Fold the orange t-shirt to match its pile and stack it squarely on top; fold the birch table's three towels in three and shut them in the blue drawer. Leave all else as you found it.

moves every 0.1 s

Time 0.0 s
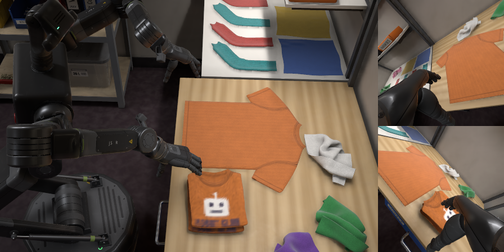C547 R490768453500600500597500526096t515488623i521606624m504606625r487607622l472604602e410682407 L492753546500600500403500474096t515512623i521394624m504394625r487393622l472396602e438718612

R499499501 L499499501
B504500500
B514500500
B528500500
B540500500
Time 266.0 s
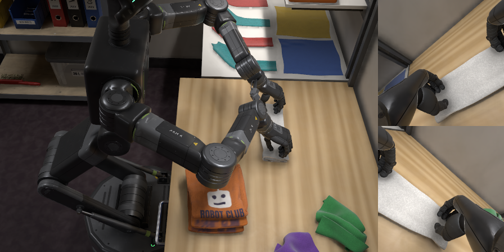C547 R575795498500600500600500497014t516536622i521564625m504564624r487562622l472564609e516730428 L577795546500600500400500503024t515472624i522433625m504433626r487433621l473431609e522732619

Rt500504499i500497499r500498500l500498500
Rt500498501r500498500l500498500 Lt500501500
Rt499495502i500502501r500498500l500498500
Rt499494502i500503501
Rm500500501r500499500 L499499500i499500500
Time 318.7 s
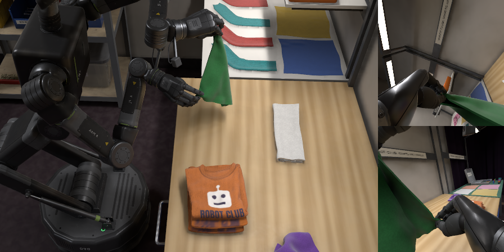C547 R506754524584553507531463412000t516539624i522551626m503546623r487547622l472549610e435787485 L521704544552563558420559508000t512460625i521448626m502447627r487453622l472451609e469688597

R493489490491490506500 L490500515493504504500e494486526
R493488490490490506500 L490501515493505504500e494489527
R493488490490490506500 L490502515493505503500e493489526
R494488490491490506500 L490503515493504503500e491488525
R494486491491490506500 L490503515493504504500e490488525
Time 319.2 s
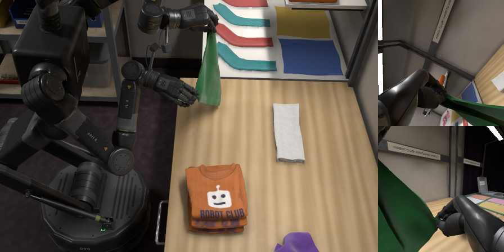C547 R503749519576563512550454426000t516539624i522551626m503546623r487547622l472549610e438784476 L517706551552572546417555508000t512460625i521448626m502447627r487453622l472451609e465681610

R494487492491490506500 L489504514494504504500e490490525
R494486493491490506500 L489503513494504504500e490491524
R494486493491490506500e512485484 L489504512493504504500e492496524
R495486493491490506500e513484484 L489504512493504504500
R495485492491490506500e513484486 L489506512493505504500
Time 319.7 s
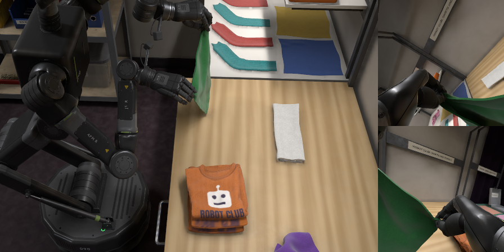C547 R500743515567573514566450444000t517539624i522551626m503546623r487547622l472549610e443778469 L512709557550580533414551508000t513460625i521448626m502447627r487453622l472451609e461678622

R495484493491490506500 L489506512493504504500
R494483495491490505500 L489506511493504504500
R495484496491490506500 L489506511493504504500
R495483498491490505500e515477488 L489507509493505504500
R496484499491490505500e519448459 L489507508494504504500
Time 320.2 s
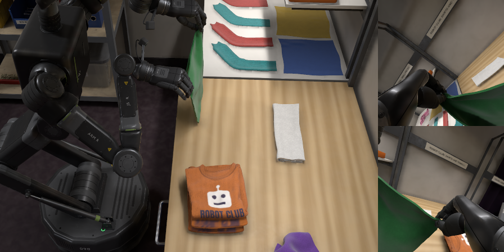C547 R498736513557581513579450465000t517539624i522551626m503545623r487547622l472549610e450769464 L506713562547586519412546509000t513460625i521448626m502447627r487453622l472451609e458683635

R496485497492491506500e516442455 L489507507494504504500
R495486494492492507500e511456471 L489506506494504504500
R494485498492490507500e508471488 L489507507493504504500
R495483500491490506500e508473492 L489508508493504504500
R496482500491490506500e507473493 L488508507493505503500
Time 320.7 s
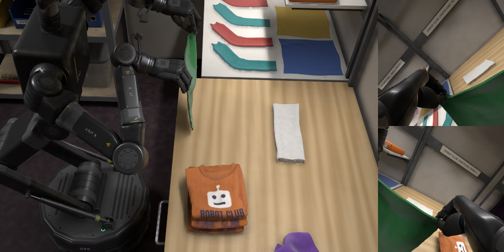C547 R496730511547588509588454485000t517539624i522552626m503545623r487547622l472549610e456748451 L502717565542590508410541511000t513460625i521448626m502447627r487453622l472451609e455689644

R497483500492490506500e505473492 L489508505494504503500e495516517
R497484500493491505500e503472490 L490507504494504503500
R497488500494493504500e501475490 L492506503495503503500
R497491500496495503500e500481493 L493504502497502502500
R497494500498497502500e500489496 L495502501498501501500
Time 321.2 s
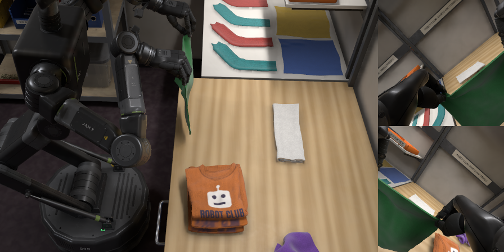C547 R494723512538592503592462504000t517539624i522552626m503545623r487547622l472549610e457735446 L497721567538592496408538513000t513460625i521448626m502447627r487453622l472451609e453694651

hold
hold
hold
R499498500
hold
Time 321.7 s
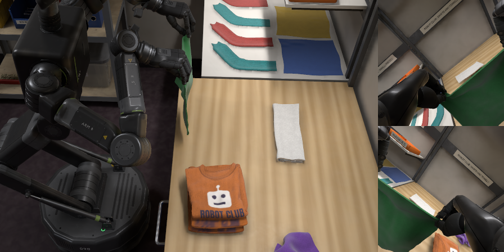C547 R494722511537593503593463505000t517539624i522552626m503545623r487547622l472549610e457734446 L497722567538593495408538513000t513460625i521448626m502447627r487453622l472451609e452695652

hold
hold
L499499499
hold
hold
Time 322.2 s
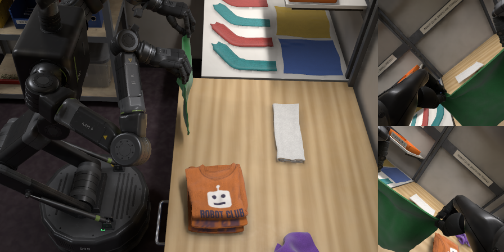C547 R494722511537593503593463505000t517539624i522552626m503545623r487547622l472549610e457734446 L497722567538593495408538513000t513460625i521448626m502447627r487453622l472451609e452695652

hold
hold
hold
hold
hold
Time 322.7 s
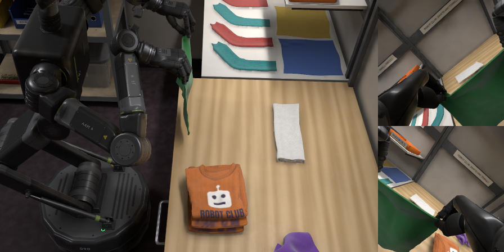C547 R494722511537593503593462505000t517539624i522552626m503545623r487547622l472549610e457734446 L496722567538593495408538513000t513460625i521448626m502447627r487453622l472451609e452695652

hold
L498499500
R494499500499500501500 L494499501500500502500
R488500500499500503500e500492498 L488500501501500504500
R482501501499500506500e499482493 L482501501501500506500
R478504501499500508500e496475488 L478503500501501508500
